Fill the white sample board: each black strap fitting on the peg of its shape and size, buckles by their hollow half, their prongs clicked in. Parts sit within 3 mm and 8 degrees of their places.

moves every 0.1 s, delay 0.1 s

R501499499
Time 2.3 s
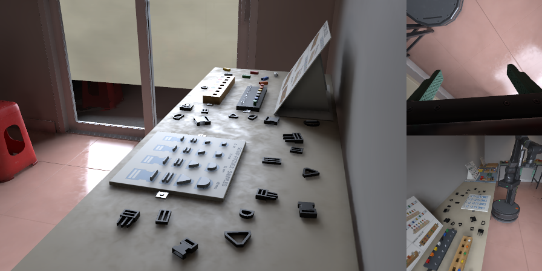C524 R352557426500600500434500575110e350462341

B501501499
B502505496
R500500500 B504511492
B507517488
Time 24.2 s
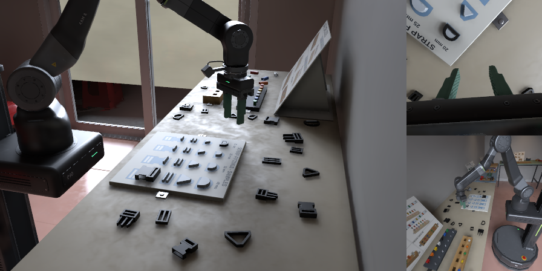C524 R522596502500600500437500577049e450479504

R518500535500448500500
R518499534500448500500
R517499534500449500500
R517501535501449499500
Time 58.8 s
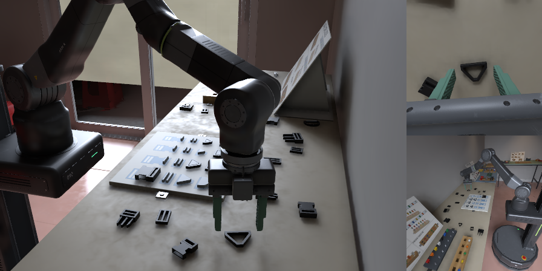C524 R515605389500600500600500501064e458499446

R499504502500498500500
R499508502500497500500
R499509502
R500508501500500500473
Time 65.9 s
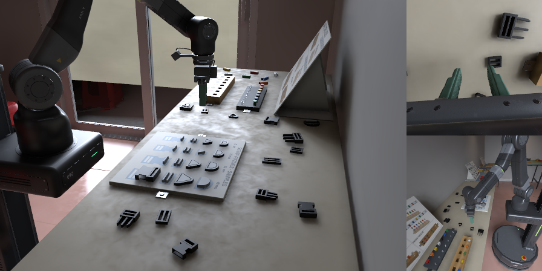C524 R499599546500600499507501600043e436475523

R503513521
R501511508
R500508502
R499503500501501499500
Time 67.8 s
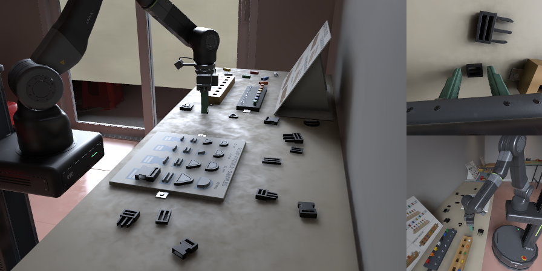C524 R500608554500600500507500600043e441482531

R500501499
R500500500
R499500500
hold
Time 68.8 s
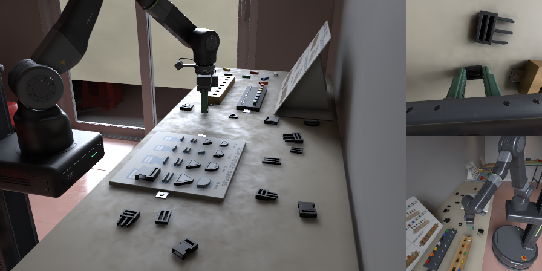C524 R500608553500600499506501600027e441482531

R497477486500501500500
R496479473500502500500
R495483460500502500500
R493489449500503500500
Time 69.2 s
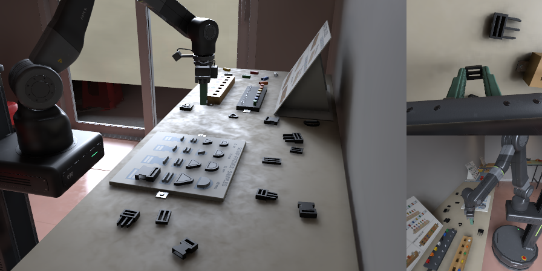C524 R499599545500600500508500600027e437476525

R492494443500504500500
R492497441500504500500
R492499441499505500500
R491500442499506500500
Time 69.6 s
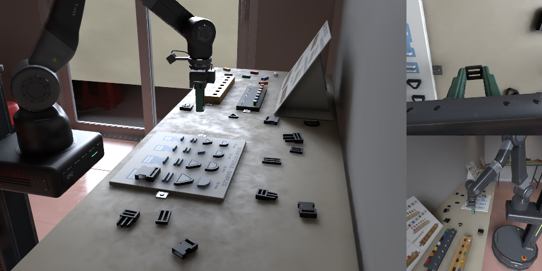C524 R496596520500600501514499599027e433471512

R491502442499506500500
R492506447499506500500
R494509455499506500500
R496511468500504500500
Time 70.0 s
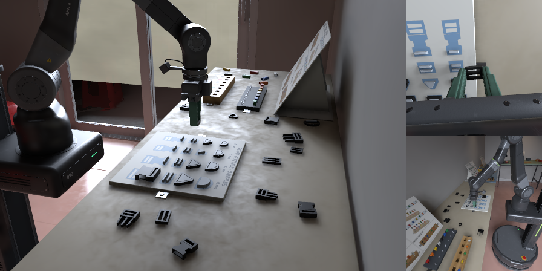C524 R493598496500600500523500597027e433469502

R497511481500502500500
R498509491
R499506497
R499503500
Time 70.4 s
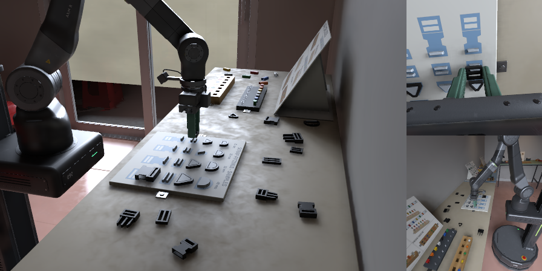C524 R492603488500600500526500597027e437470498

hold
hold
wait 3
R500499501
hold
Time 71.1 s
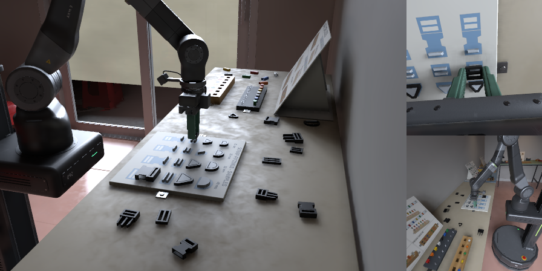C524 R492603489500600500526500597027e437471498

R499500500
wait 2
R499500500
R499502500
R499504500
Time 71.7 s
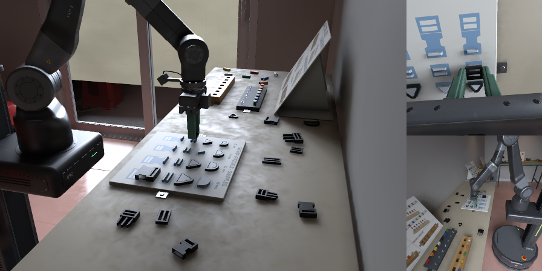C524 R492604489500600500526500597027e437471498

R499505500
R499505500
R499504500
R499503499
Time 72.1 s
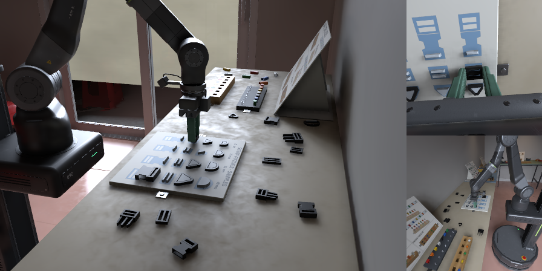C524 R492606489500600500526500597027e439472498

R499503499
R499502500500500499512
hold
R499500500
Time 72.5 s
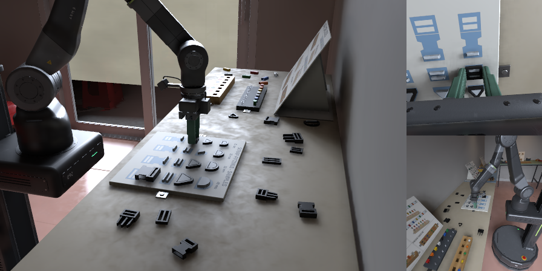C524 R492607489500600500526500597027e440472498

hold
hold
hold
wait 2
R499492500
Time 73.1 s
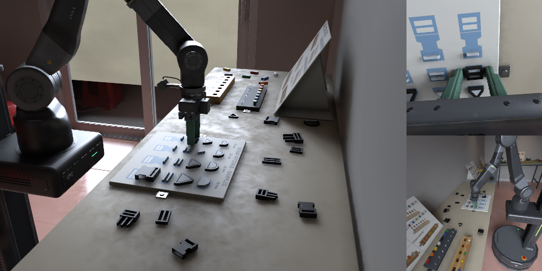C524 R492607489500600500526500597039e440472498

R500484500500500500509
R506480499500497500500
R515482497500491500500
R529485494500483500500
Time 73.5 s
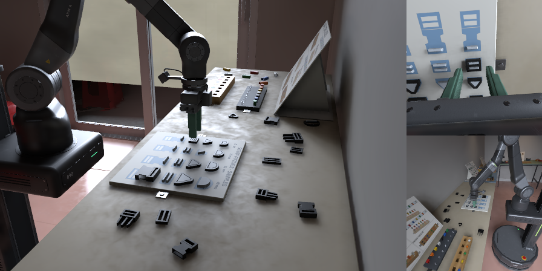C524 R494601489500600500522500598045e437470498

R542488492500475500500
R553493491500468500500
R559497490500464500500
R562499489499462500500
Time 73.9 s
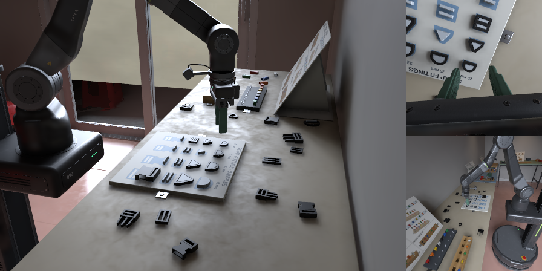C524 R511597486500600500488500599048e444475496

R563499488499462499500
R562501489500461499500
R560503489500461499500
R555507490500465500500
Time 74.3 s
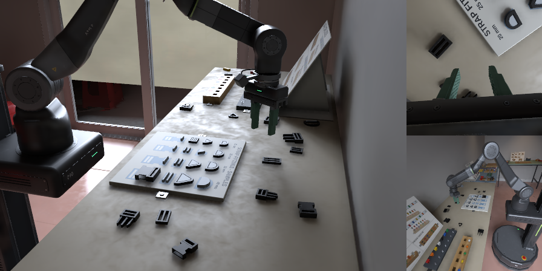C524 R539597481500600500435500576048e462488494

R547511492500470499500
R533513494500479499500
R520512496500487499500
R509510498500494499500
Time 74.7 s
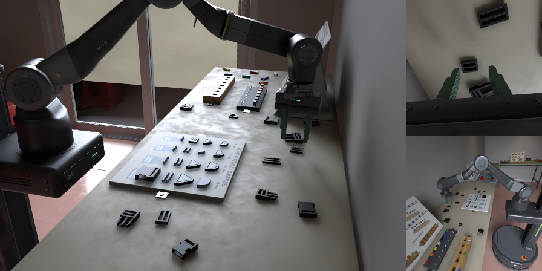C524 R561602478499600500407499538048e476505493

R502507500
R499503500
hold
hold
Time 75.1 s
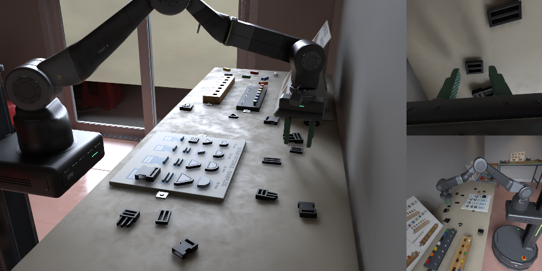C524 R562605477500600500406500535048e479509493

R499504500
R499509500
R499510500
R499508500500500500473
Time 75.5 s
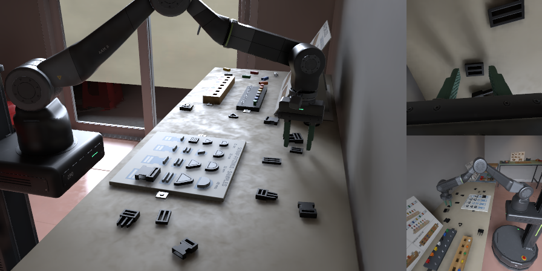C524 R562608478500600500406500535048e479510493

R498505500
R498502500
hold
hold
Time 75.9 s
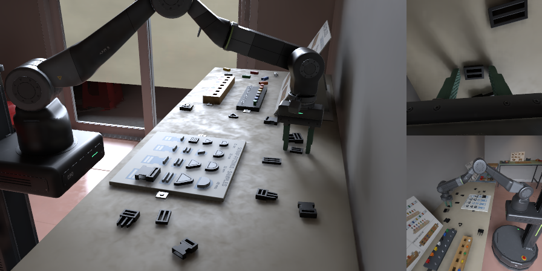C524 R562610478500600500406500535045e480511493

hold
hold
hold
R499492499
R498484499
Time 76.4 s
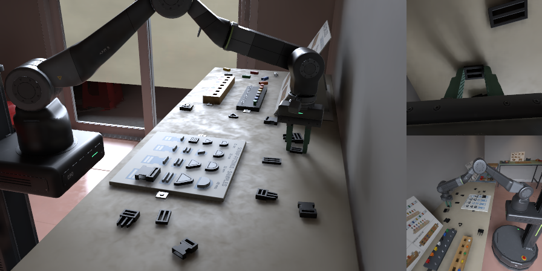C524 R562610478500600500406500535032e480511493

R492478499500504500500
R483477499500509500500
R468479499500518500500
R454483498500526500500
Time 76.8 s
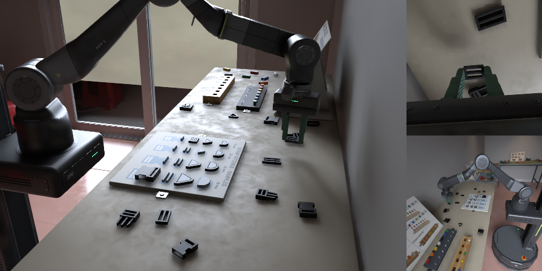C524 R559602477500600500409500541032e476504493

R442488497500532500500
R435493496500536500500
R433497496500538500500
R433499497501538501500
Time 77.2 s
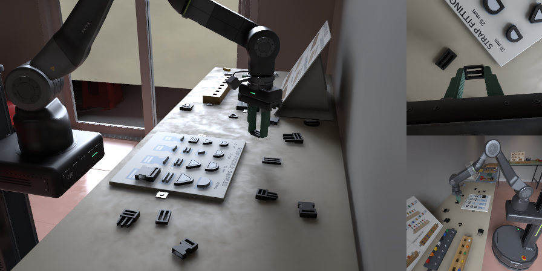C524 R531597476501600500443501582032e459486492

R432500497501538501500
R433502497500538501500
R440506497500535501500
R449509498500530501500
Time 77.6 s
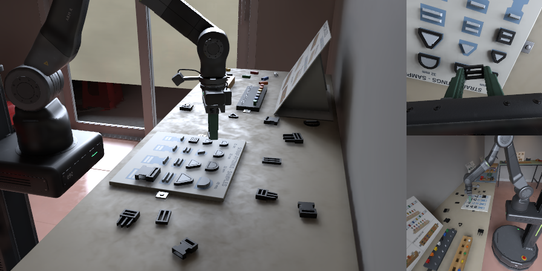C524 R502597474500600500498500600032e442473491

R463511498500521500500
R478511499500512500500
R490509500500506501500
R497506500
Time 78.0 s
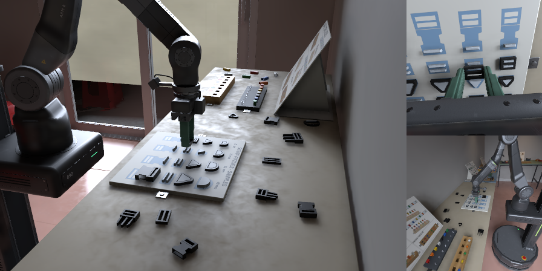C524 R488602473500600500526500597032e435469490

R499503500
hold
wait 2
R500501500
R500504500
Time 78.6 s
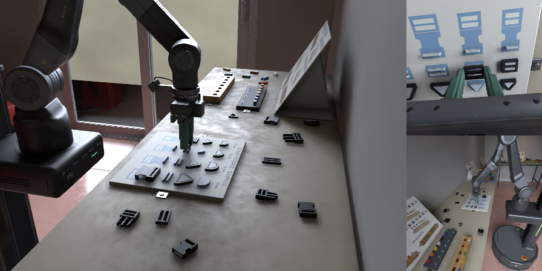C524 R488604473500600500526500596032e436470490

R499505500
R499504500500500499500
R499504500
R499504500
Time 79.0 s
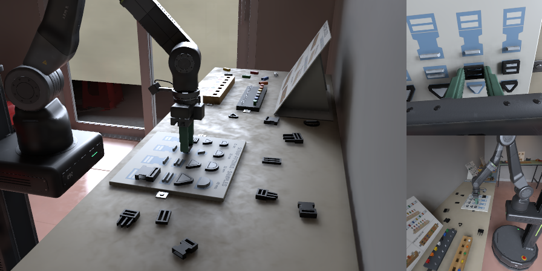C524 R488606473500600500526500596032e438471490

R500503500
R500502500500500500512
R499501500
hold
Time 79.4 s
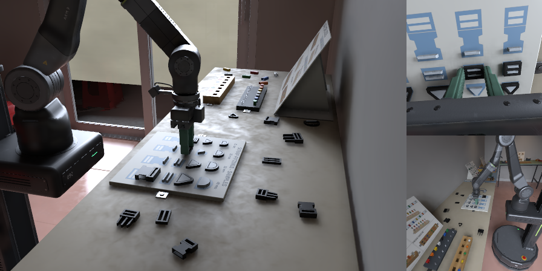C524 R488607473500600500526500596032e439472490

hold
hold
hold
R499492500
R499484499500500500511
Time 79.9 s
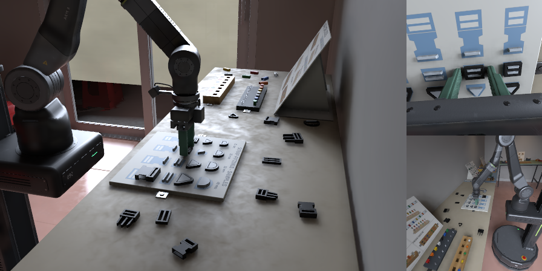C524 R488607473500600500526500596044e439472490

R498481493
R497482485500499500500
R495485471
R494487457500498500500
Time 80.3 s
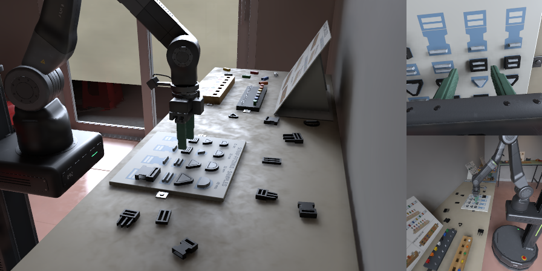C524 R488600470500600500526500597055e434469489

R492492446500498500500
R491496440500498500500
R491499438499497500500
R490500437499496500500
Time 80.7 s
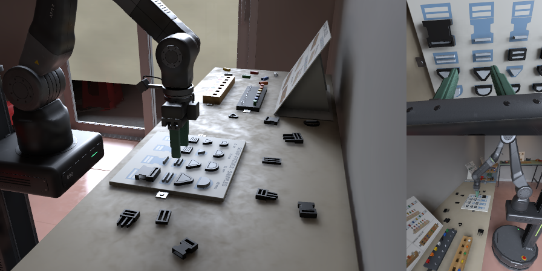C524 R485596448500600501523499597055e432469479

R491502437499495500500
R491504438499495500500
R492508444499495500500
R492511452499495500500
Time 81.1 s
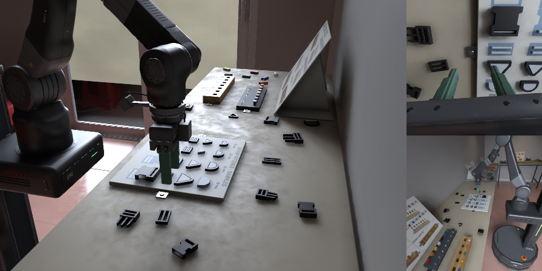C524 R482597420501600501516499599055e434473465

R494513466499496501500
R497513480
R499511492499499500500
R499507499
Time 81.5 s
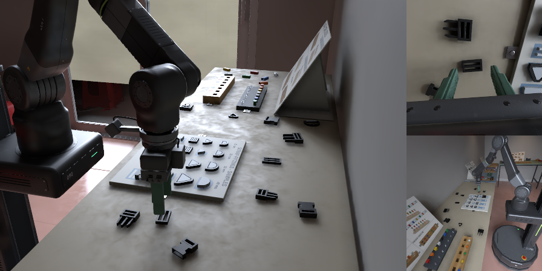C524 R479603404500600500511500599055e438478454

R499503501
hold
hold
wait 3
R500499502
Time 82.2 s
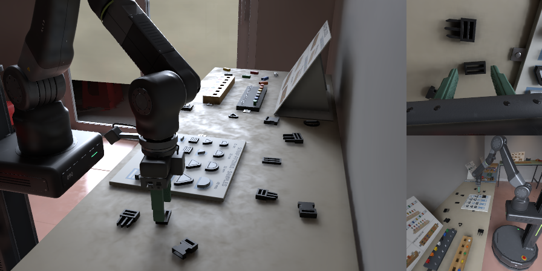C524 R479605403500600500510500599055e439479453

hold
hold
hold
R499504501500501500500
R499509501
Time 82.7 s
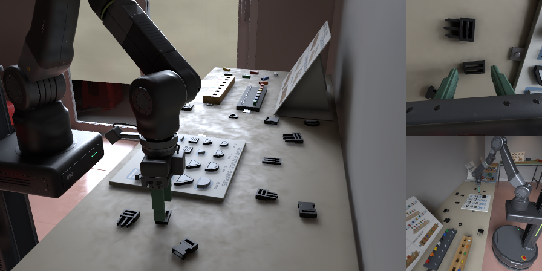C524 R479605403500600500510500599055e439479453

R500510501
R500508501500500500473
R499505501
hold
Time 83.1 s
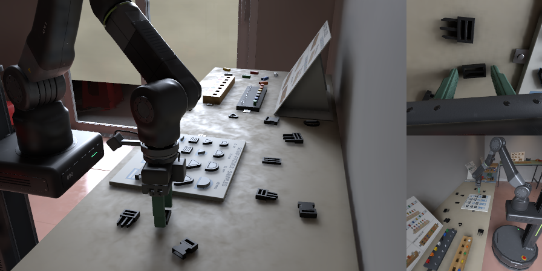C524 R480609404500600500511500599055e441481452

R499500501
hold
hold
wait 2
R499492501
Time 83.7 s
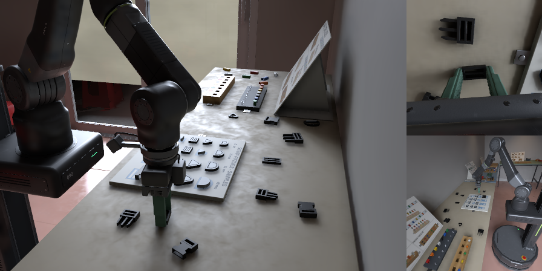C524 R479610404500600500511500599039e441482452

R499484502
R500478507500501500500
R501477515500502500500
R502479528500503500500
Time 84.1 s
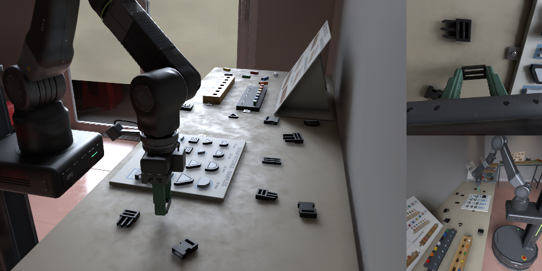C524 R480603406500600500512500599039e438479454

R503483541500505500500
R504489552500505500500
R504494558500505500500
R504498560501505500500
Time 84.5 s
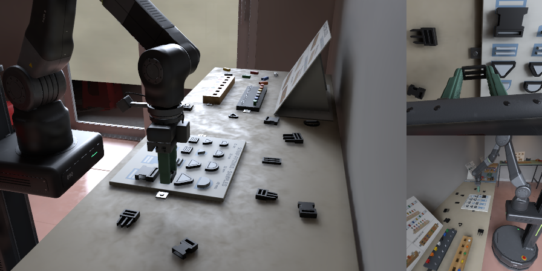C524 R481597425500600499519501598039e434472466

R504502559501504500500
R504506553501503499500
R504509546501503499500
R503511532
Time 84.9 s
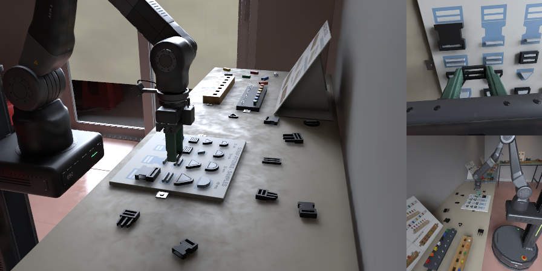C524 R483598449500600500525500597039e432469478

R501511519
R500509509
R500506503500500500500
R500503500
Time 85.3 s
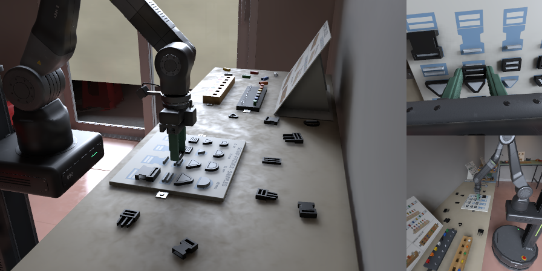C524 R484603457500600500526500597039e434469482

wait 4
R499500500
hold
hold
R499499500
hold
hold
R499501500
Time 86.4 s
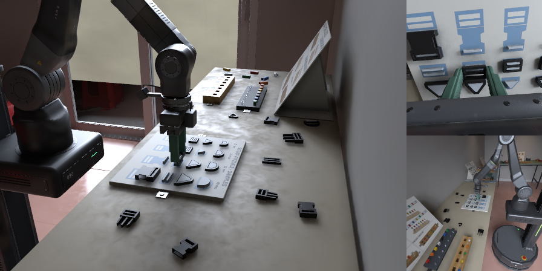C524 R484603456500600500526500597039e435470482

R499503500
R499504500
R500504500
R500504500
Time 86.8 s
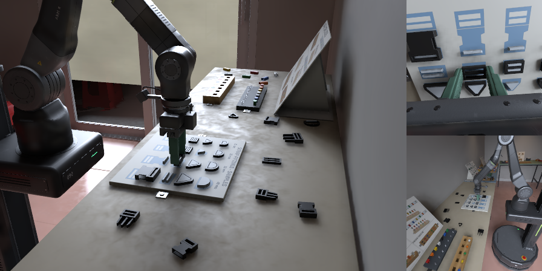C524 R483605456500600500526500597039e436471482

R499504500
R499504500
R499504500
R499502500500500500512
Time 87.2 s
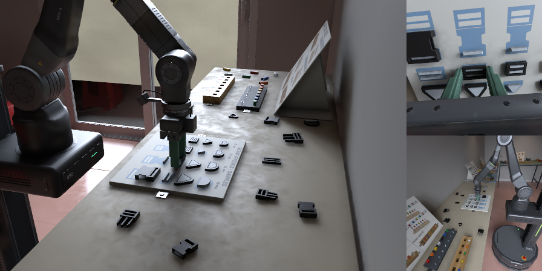C524 R484607456500600500526500597039e438471482

hold
hold
hold
hold
hold
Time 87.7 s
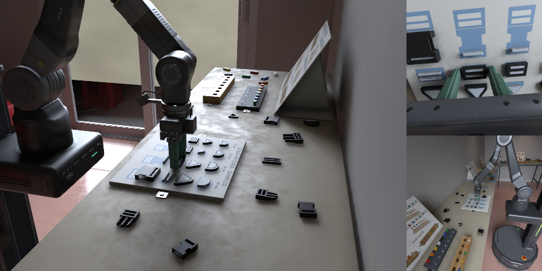C524 R483607456500600500526500597051e438472481

hold
hold
R499492500
R501484501500501500512
R506481501500505500500
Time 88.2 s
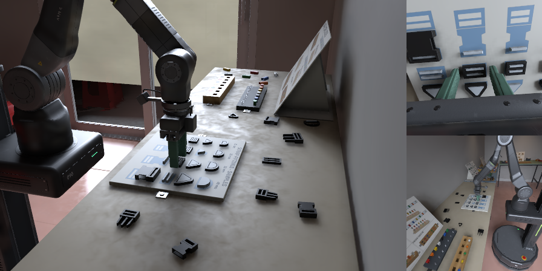C524 R484605456500600500526500597051e437471482

R515482502500511500500
R530484503500522500500
R545488504500532500500
R557493505500541500500
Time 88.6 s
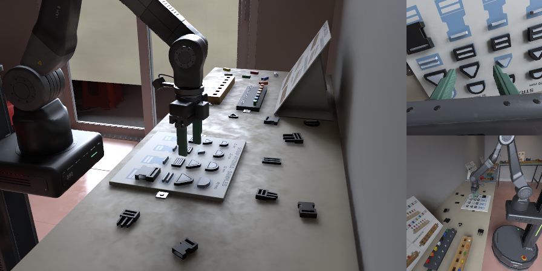C524 R494598457500600500550500587063e436470483

R563497506500546500500
R566500507500548499500
R565503507500548499500
R559507506500545499500
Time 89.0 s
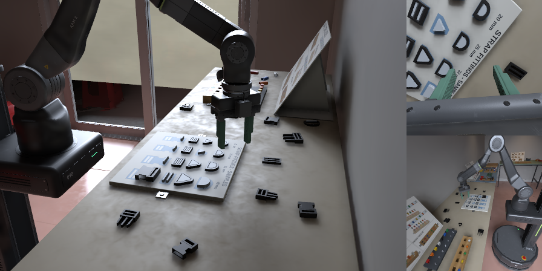C524 R522597460500600500594500535063e451479484

R550511505500538499500
R535513503500527499500
R521513501500517499500
R509510500500508499500
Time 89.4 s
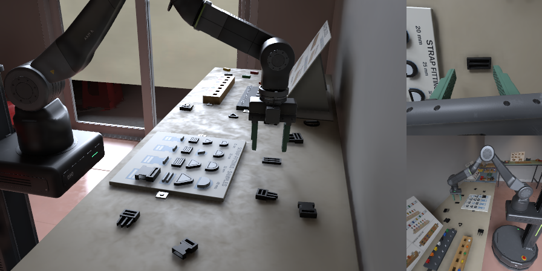C524 R541601462499600500599501488063e466493485

R502507500
R499503500
hold
hold
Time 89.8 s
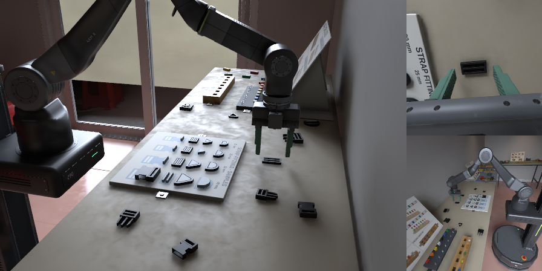C524 R543605463500600500598500481063e468496485

R499505500
R498510500
R498511500
R499508500500499500473
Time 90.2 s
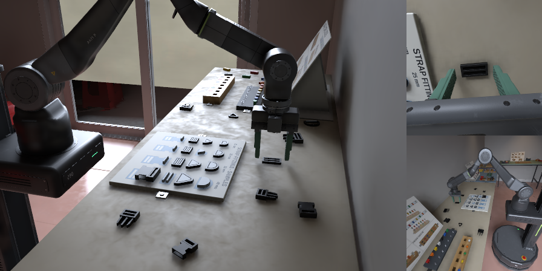C524 R543608463500600500598500481063e469496485

R499505500
hold
hold
R500499500
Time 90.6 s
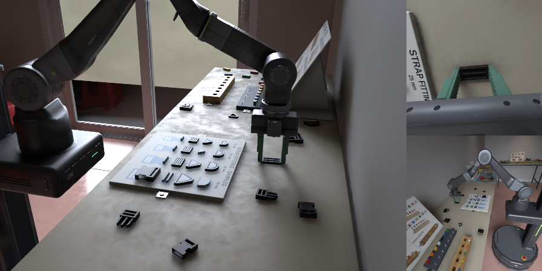C524 R543610463500600500598500481047e470498485

hold
hold
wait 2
R499492500
R498483500
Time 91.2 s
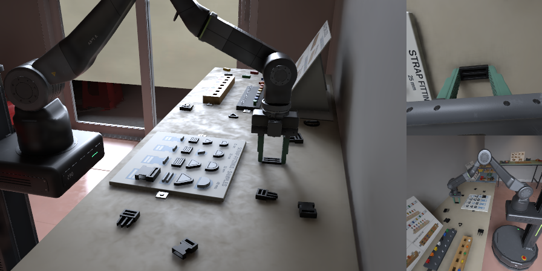C524 R543610463500600500598500481047e470498485

R492478498500496500500
R485478495500490500500
R472479489500481500500
R460483485500473500500
